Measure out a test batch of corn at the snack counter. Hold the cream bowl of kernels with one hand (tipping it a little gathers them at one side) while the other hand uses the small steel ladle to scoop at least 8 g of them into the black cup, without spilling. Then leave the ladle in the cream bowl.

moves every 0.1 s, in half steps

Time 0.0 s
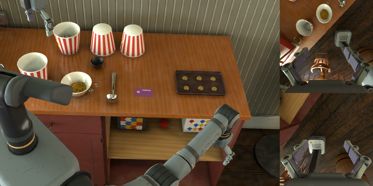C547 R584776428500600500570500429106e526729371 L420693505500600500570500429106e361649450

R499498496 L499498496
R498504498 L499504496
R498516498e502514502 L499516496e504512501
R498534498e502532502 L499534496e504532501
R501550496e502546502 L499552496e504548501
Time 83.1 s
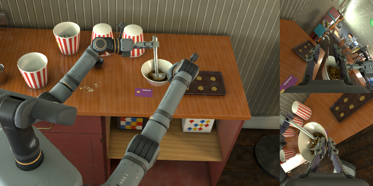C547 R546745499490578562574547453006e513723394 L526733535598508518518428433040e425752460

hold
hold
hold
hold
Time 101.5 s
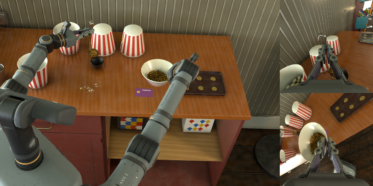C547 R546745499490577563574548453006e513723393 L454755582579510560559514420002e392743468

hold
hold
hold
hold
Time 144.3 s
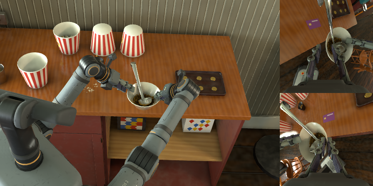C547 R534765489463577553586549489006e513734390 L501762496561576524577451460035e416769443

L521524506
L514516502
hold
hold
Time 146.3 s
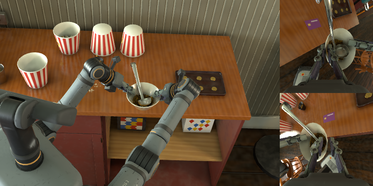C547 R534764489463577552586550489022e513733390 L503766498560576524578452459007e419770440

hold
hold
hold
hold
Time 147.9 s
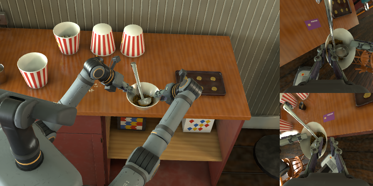C547 R535762487462577552586550489022e514734389 L503766498560576524578452459007e419770440

R524442456500500500538 L496496497500498498500
R534426445 L482500501500490498500
R537418442 L462506507500482498500
R527438454 L445510510498474498500
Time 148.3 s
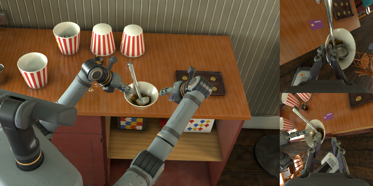C547 R542750478463577552586549489041e517735387 L499767499558576529580452465007e416770440

R511466475 L439512513498470498500
L432514516498466500500
L432516518500464500500
L428518517500462500500
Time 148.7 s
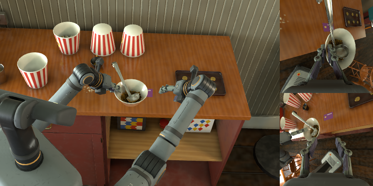C547 R542748477462577552586550489060e518735386 L487770502551576540586452483007e404771440

L428518517500462500500
L424516517498460500500
L424516517498460500500
L421516518500458500500
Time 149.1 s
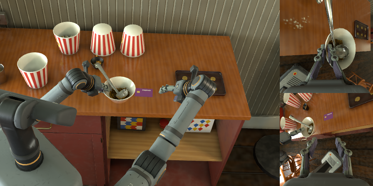C547 R542747477462577552586550489060e518735386 L474774506539577551588452506007e391769441

L423518519500458500500
L424516517500458500500
L424516515498456500500
L424516515498456500500
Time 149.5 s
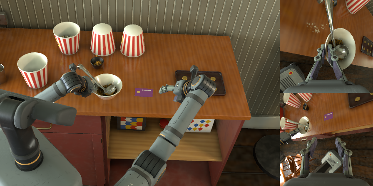C547 R542747477462577552586550489060e519735386 L460778510523578559583453530007e380764442

L426516515500456500500
L426514515500458500500
L428514515500460500500
L432514514500462500500
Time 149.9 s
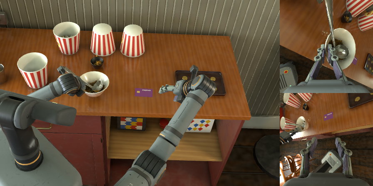C547 R542747477462577552586550489060e519735386 L447782513507578562573453550007e372759444

L434514515500464500500
L439512511500466500500
L441510512502468498500
L446508508502470498500
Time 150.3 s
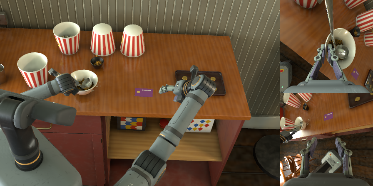C547 R542748477462577552586550489060e519735386 L436785516494578562560454565007e367754446

L452508508502474500500
L469516503500484500500
L486524499
L498526498
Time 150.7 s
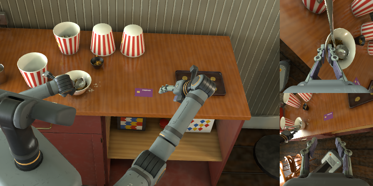C547 R542747477462577552586550489060e519735386 L431788517488579560554454571007e366752446

L501520496
L501512496
L499506496
hold
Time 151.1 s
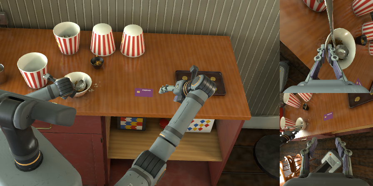C547 R542747477462577552586550489060e519734386 L431792517488578562554453570007e367755444

L501502496498500500518
hold
hold
L498498498
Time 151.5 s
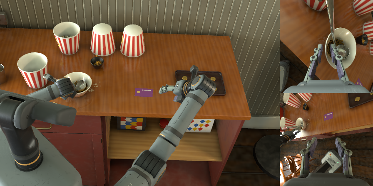C547 R542748477462577552586550489060e519734386 L431792517488578561554454570026e367756443

hold
hold
hold
hold
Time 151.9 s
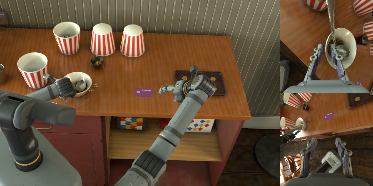C547 R542747477462577552586550489060e519734386 L431792517488578561554454570026e367756443

hold
hold
hold
R501498496
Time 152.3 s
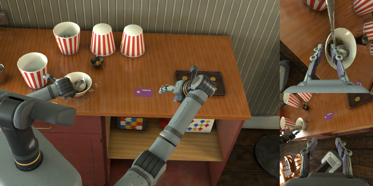C547 R542747477462577552586550489060e519734386 L431792517488578561554454570026e367756443

hold
hold
hold
L500486490
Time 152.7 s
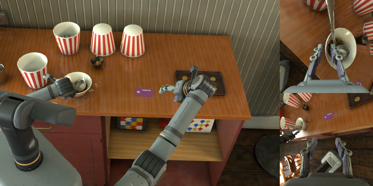C547 R542748477462577552586550489060e519734386 L431792517488578561554454570026e367756443

L502474478502500500512
L507452463500500500500
L509436451500500500539
R501496496 L509418441498498502500
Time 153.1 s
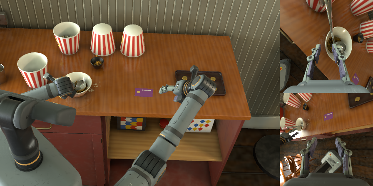C547 R542748477462577552586550489060e519734386 L432784511488578561554454570043e365752446

L507414436495498503533
L506424444
L501444460495500503500
L498468477
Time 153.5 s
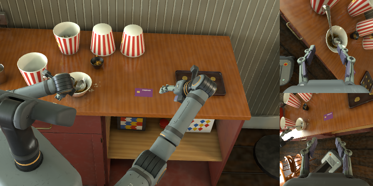C547 R543747477462577552586550489060e519734386 L434772502486579559554456571070e365748450

hold
hold
L498496498
hold
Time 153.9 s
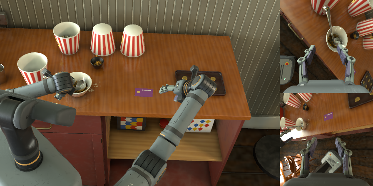C547 R542747477462577552586550489060e519734386 L434771502486580559554457572070e365747451

hold
hold
hold
hold
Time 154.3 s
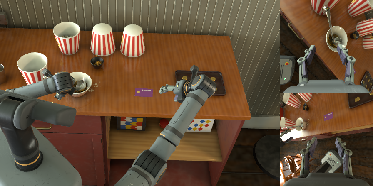C547 R543747477462577552586550489060e519734386 L434771502486580559554457572070e365747451

hold
hold
hold
hold
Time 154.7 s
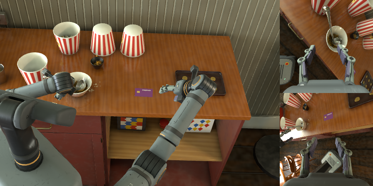C547 R543747477462577552586550489060e519734386 L434771502486580559554457572070e365747451

hold
hold
hold
hold
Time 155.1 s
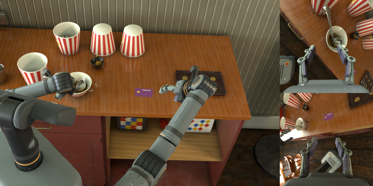C547 R543747477462577552586550489060e519734386 L434771502486580559554457572070e365747451

done
